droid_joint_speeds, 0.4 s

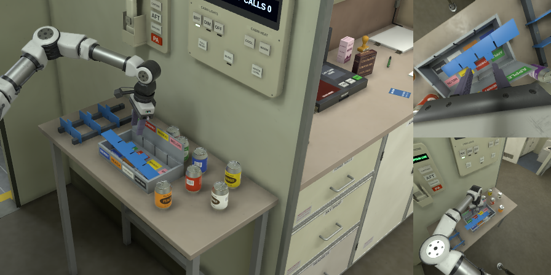R joints -33 112 97 94 66 94 -49, 726 -101 138, -14 15 -98, 16 98 13, 44. Torso joints 630. Base. Camera 5 -1488 1152, 49 67 -56, 82 -57 4

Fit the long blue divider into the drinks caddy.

[0.31, -0.01, 0.14, -0.30, -0.14, 0.04, -0.67, 0.60, 0.000, 0.000, 0.000, 0.000]
